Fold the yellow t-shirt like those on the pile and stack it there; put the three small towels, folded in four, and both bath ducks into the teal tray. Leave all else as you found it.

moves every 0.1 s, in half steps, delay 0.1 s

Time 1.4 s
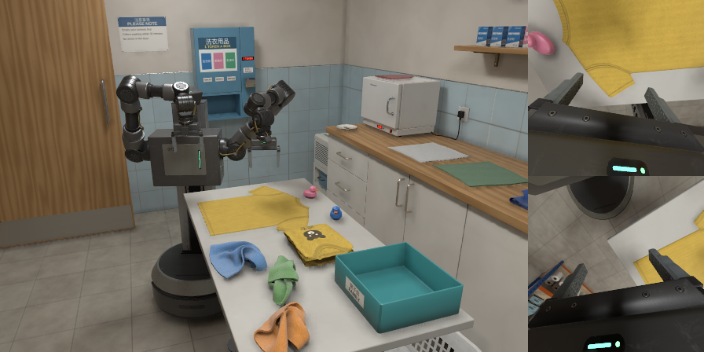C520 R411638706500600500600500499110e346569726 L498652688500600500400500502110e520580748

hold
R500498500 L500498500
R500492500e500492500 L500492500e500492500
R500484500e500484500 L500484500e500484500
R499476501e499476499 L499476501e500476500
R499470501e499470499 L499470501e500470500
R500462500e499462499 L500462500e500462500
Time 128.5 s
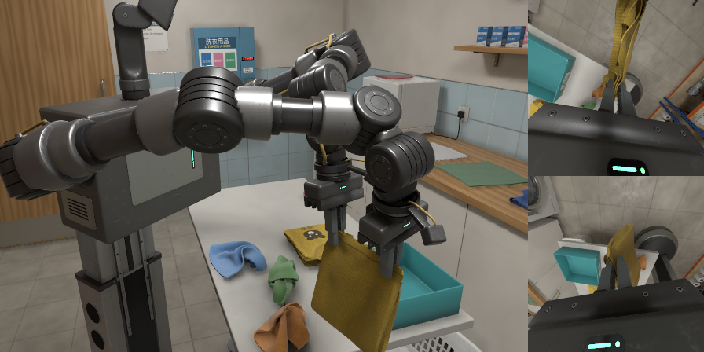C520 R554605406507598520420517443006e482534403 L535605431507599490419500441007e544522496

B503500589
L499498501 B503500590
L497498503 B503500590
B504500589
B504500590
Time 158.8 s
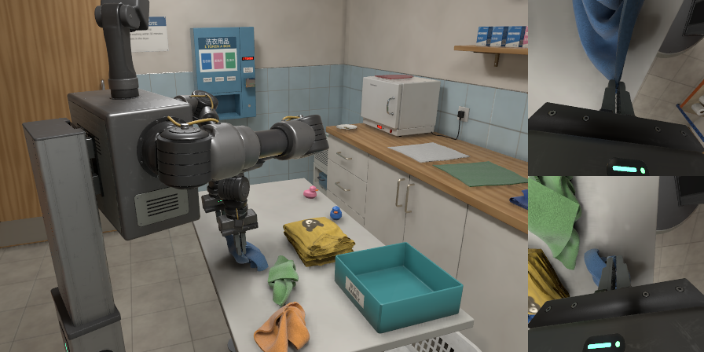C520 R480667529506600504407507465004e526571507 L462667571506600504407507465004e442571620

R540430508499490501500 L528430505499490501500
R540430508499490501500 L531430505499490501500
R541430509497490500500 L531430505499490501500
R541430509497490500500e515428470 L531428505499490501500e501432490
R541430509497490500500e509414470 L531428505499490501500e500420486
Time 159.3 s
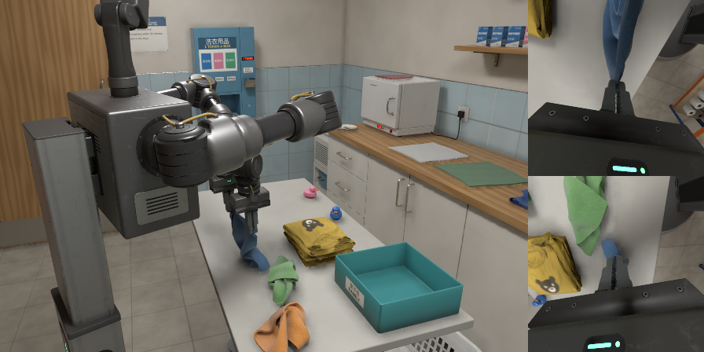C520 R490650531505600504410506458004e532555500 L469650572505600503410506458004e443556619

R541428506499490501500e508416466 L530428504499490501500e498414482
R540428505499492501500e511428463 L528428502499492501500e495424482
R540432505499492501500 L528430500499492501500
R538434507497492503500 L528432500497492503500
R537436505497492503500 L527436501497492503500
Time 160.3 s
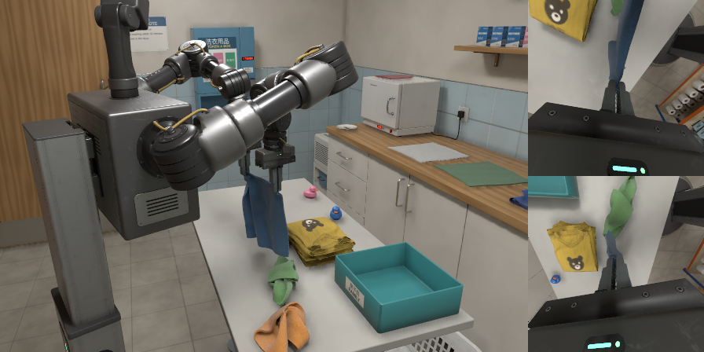C520 R507618534501600502416502446004e536527484 L482618572502600501416502446004e441528613

R525460502499494501500 L517458500499494501500e495456476
R520464503497496500500 L516464498
R513478501 L508478500499498501500
hold
R501500499
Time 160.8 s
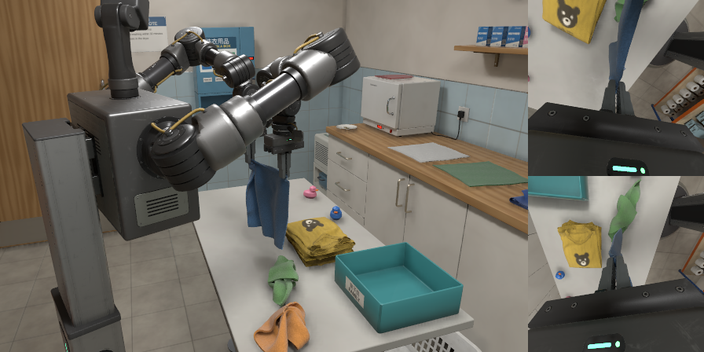C520 R513609534501600501418501443004e535521480 L486609572501600500418501443004e440519608

hold
hold
hold
hold
hold
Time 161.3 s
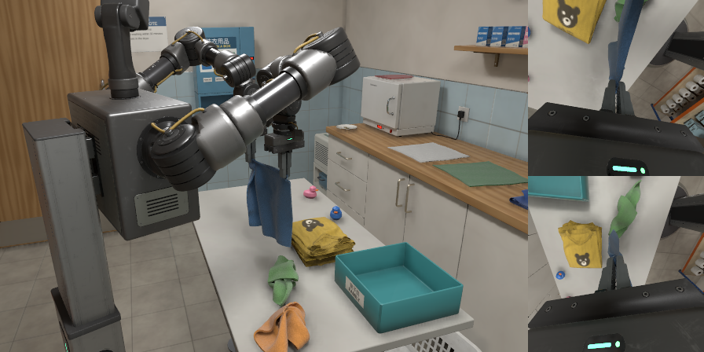C520 R513608534501600500418501443004e535521480 L487608572500600500418500443004e440519608

R500500500
hold
hold
hold
hold
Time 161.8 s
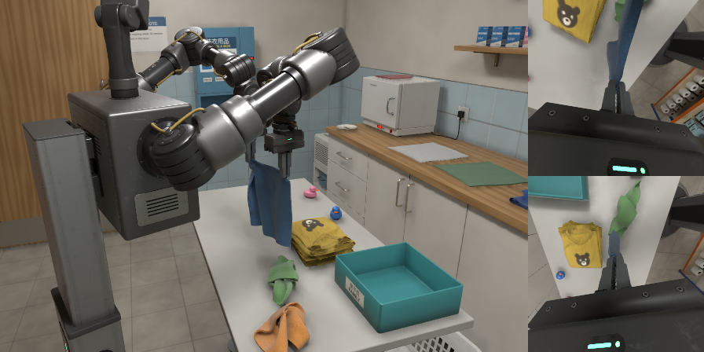C520 R513608534501600500418501443004e535521480 L487609572500600500418500443004e440519608

hold
hold
hold
hold
hold
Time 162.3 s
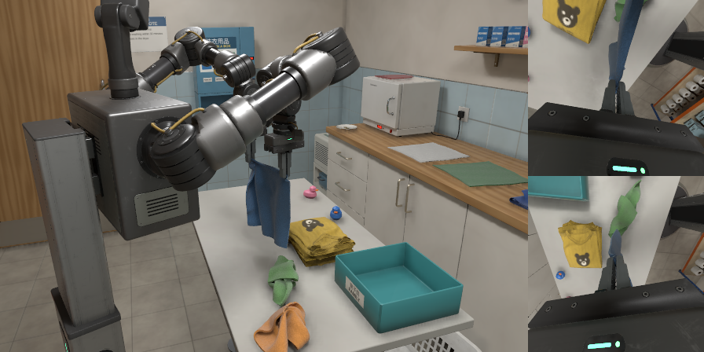C520 R513608534501600500418501443004e535521480 L487609572500600500418500443004e440519608

hold
hold
hold
hold
hold
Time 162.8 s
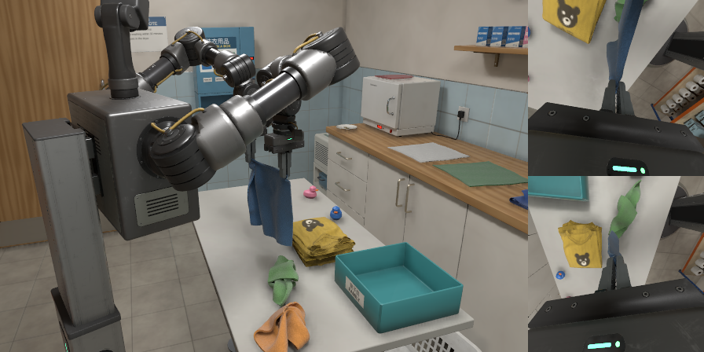C520 R513608534501600500418501443004e535521480 L487608572500600500418500443004e440519608

hold
hold
hold
hold
hold
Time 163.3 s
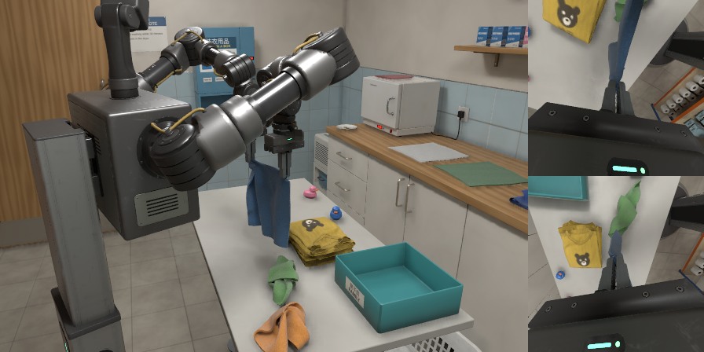C520 R513608534501600500418501443004e535521480 L487608572500600500418500443004e440519608

hold
hold
hold
hold
hold
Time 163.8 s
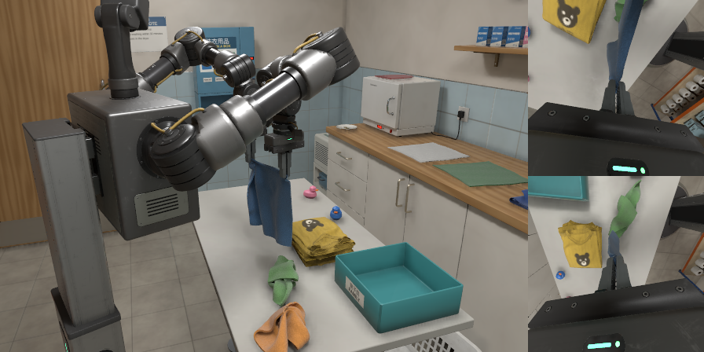C520 R513608534501600500418501443004e535521480 L487608572500600500418500443004e440519608

hold
hold
hold
hold
hold
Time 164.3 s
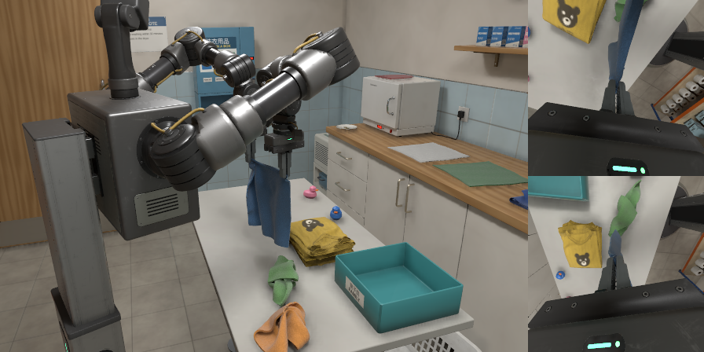C520 R513608534501600500418501443004e535521480 L487608572500600500418500443004e440519608

hold
hold
hold
hold
hold
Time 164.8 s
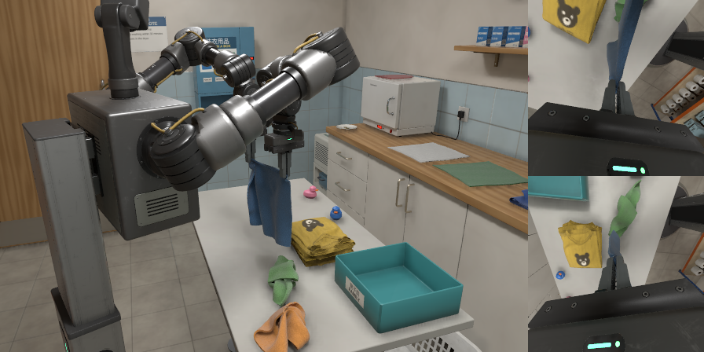C520 R513608534501600500418501443004e535521480 L487608572500600500418500443004e440519608

hold
hold
B500500503
B500500509
B501500519
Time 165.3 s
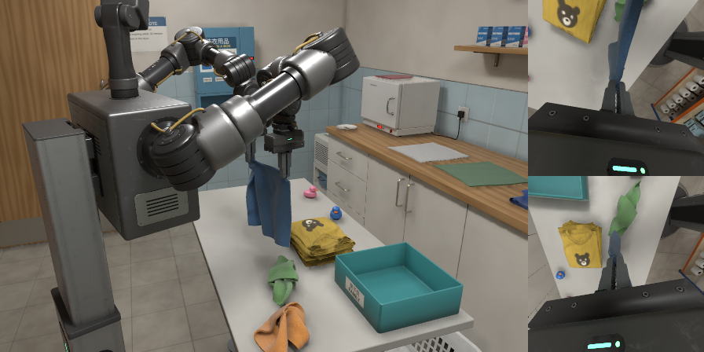C520 R513608535501600500418501443004e535521480 L486608572500600500418500443004e440519608

B502500528
R497500503 B502500537
R497500503499498501500 L496500504500498500500 B502500546
B502500553
B503500560
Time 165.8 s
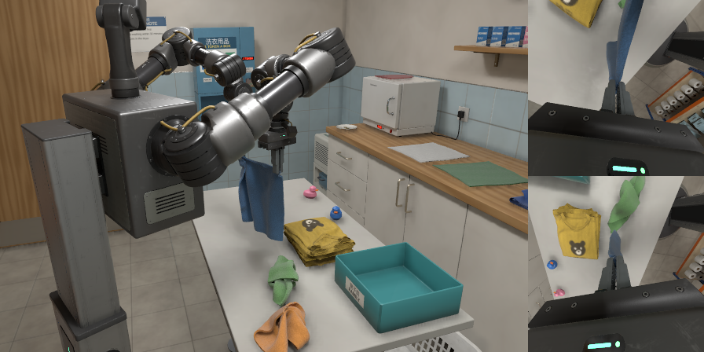C520 R507609546500600500425500434004e535521494 L477609580500600500425500434004e427519611

B503500566
R499500501 B503500572
B503500577
B504500581
B504500582
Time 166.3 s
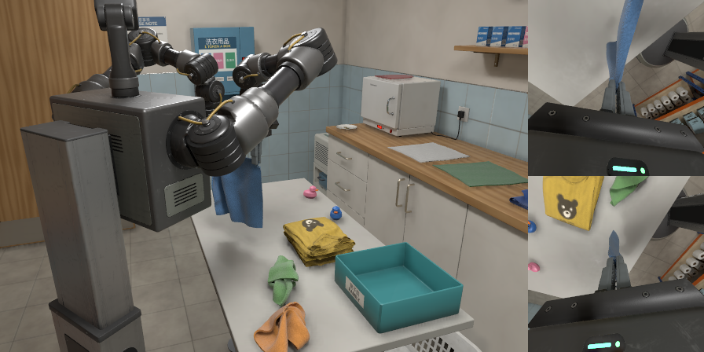C520 R489609569500600500444500417004e529521526 L451608595500600500444500417004e395519612

L497498500 B504500584
B504500585
B504500586
L499500499 B504500586
B504500583
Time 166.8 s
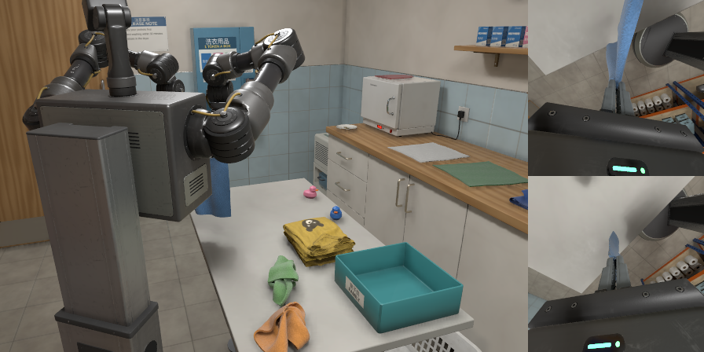C520 R460609591500600500471500404004e512521561 L416608604500600500471500404004e358519604

B504500579
B503500575
B503500571
B503500565
B503500559
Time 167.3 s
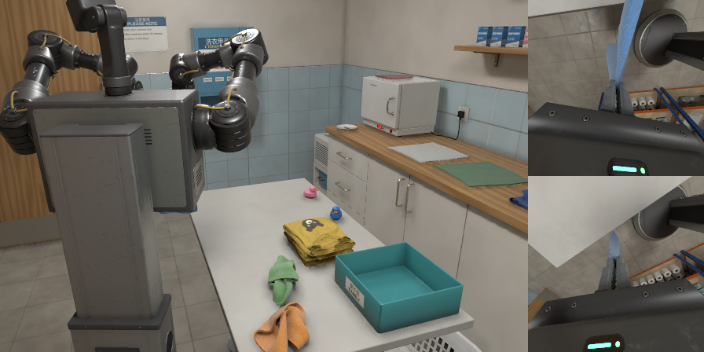C520 R429609602500600500499500400004e486521588 L383609602500600500499500400004e326519585

L501500501 B503500552
R503500500 B502500544
B502500535
B501500526
R504498499 B501500516
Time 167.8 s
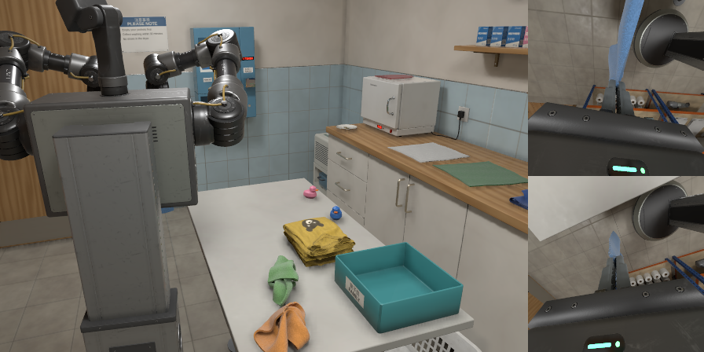C520 R407609604500600500517500401004e467521601 L362609596500600500517500401004e310519570

R506500500 L503498500 B501500508
B505500502
B515500500
R501500504500500500500 L500502503500500500500 B528500500
B540500501
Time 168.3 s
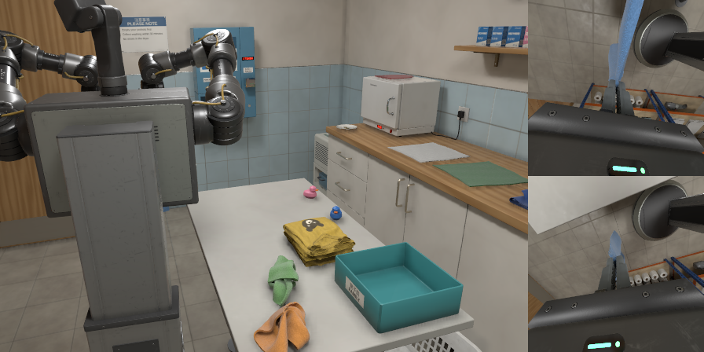C520 R404608605500600500520500402004e463521605 L359608596500600501520501402004e307519570

R497506511 B550500501
B559500501
B564500501
B564500501
B563500500
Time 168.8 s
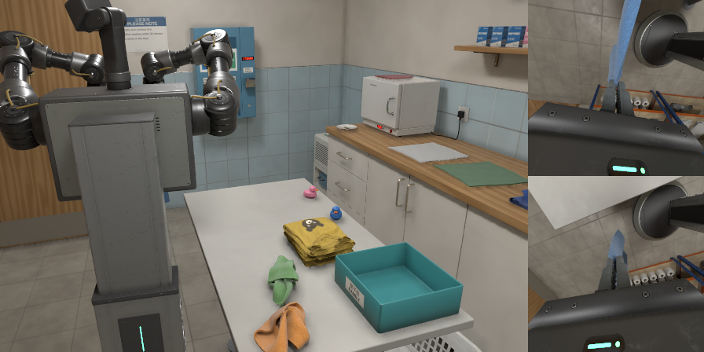C520 R399609629500600500520500402004e458521631 L354609620500600501520501402004e302519595

L500498497 B559500500
B554500500
B543500500
B533500500
B520500500
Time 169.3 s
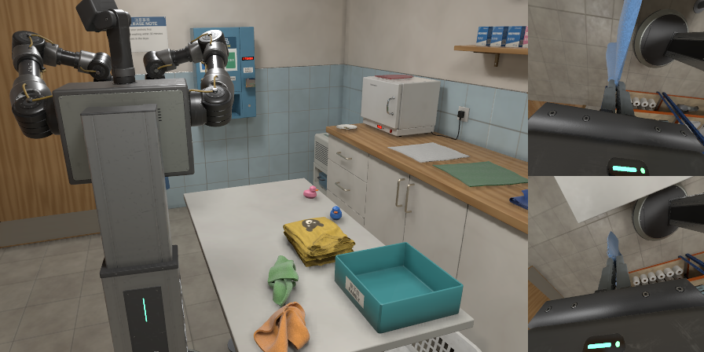C520 R393609662500600500520500402004e452521660 L348609653500600500520500402004e296519624

hold
B501500494
L501496493 B500500485
B501500474
R504502504500500500500 B502500466
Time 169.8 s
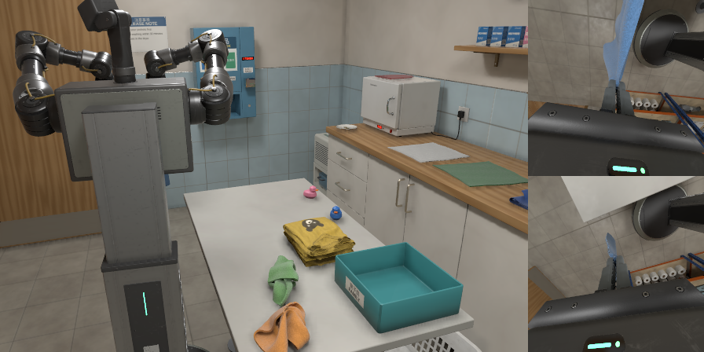C520 R393608666500600500518500402004e453521664 L348608657500600501518501402004e296519631

L504502507 B503500458
R504500501 B504500451
B504500444
R503498497 B505500437
B505500430
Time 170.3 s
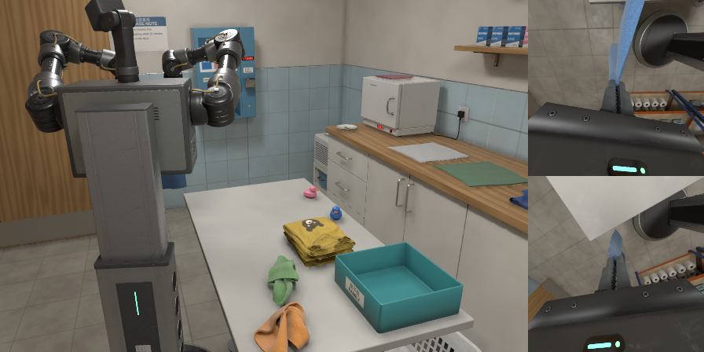C520 R412609667500600500503500400004e470521656 L366609666500600500503500400004e310519648

R504500501 B506500425
B506500421
L503500500 B506500418
L501500499500502500500 B506500415
B506500414
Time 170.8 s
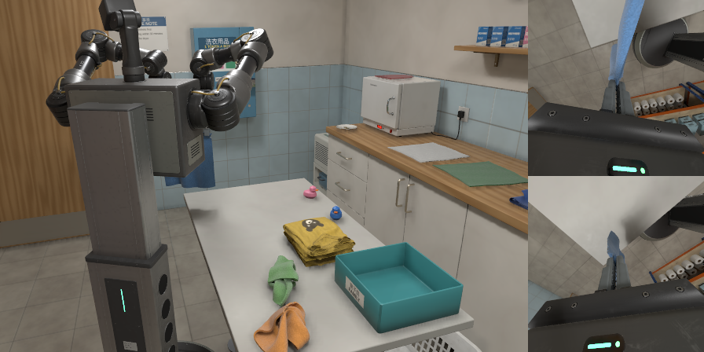C520 R440609664500600500479500402004e496521635 L395609674500600500479500402004e340519671

L500498497 B506500415
B507500414
B507500418
B506500419
B505500424
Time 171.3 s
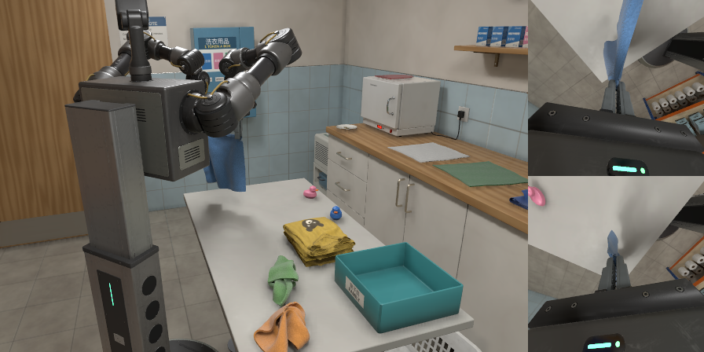C520 R476608647500600500447500415004e518521605 L437608671501600500447500415004e380519686

B506500428
B506500434
B505500441
R499500501 L497500503 B504500448
B503500456
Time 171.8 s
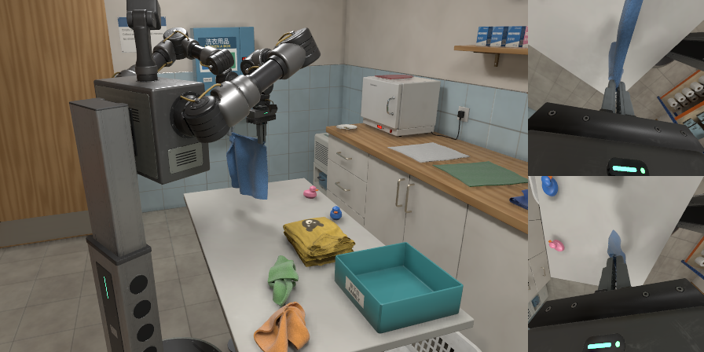C520 R496608629500600500429500429004e528521576 L464608662500600500429500430004e415519690

B503500464
R497498500 B502500473
B501500482
L497500503 B501500491
R497500503 L494500503500500500500
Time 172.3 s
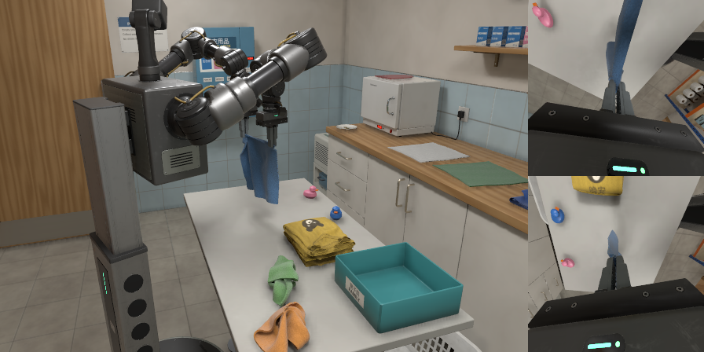C520 R506608616500600500420500440004e530521562 L479608653500600500420500440004e431519688

hold
L499500501
hold
hold
hold
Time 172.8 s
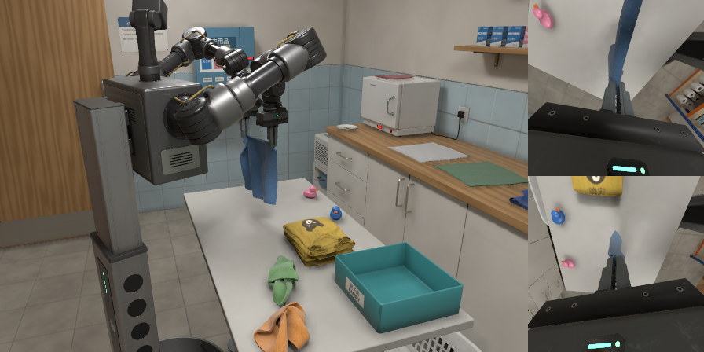C520 R506608616500600500420500441004e530521562 L479608653501600500419500441004e432519688

hold
hold
hold
hold
hold
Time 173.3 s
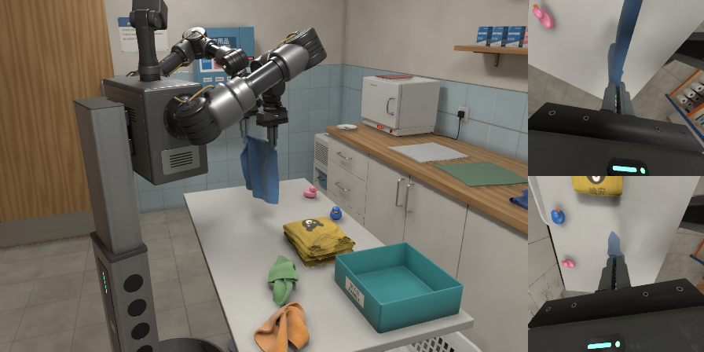C520 R506609616500600500420500441004e530521562 L479608653500600500419500441004e432519688

hold
hold
hold
hold
hold
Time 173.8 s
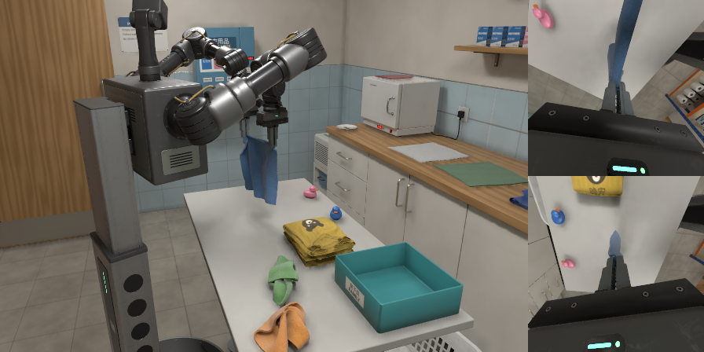C520 R506609616500600500420500441004e530521562 L479608653500600500419500441004e432519688

hold
hold
hold
hold
hold
